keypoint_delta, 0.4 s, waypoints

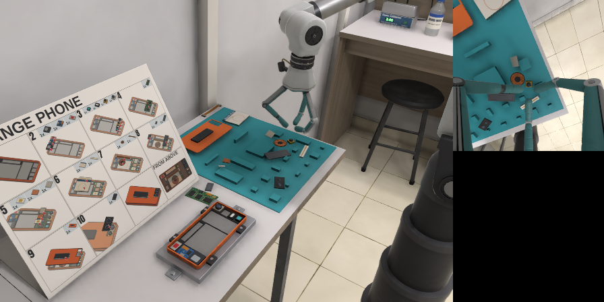R 199 593 962, -1 100 0, 100 1 -2, 23, tips 0 -18 168, 15 9 168, -16 9 167. Base. Camera 626, 1 56 83, 100 -3 0

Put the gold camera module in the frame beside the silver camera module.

R499548500502500500502499500t500500500i499501500m500500500 B500500500
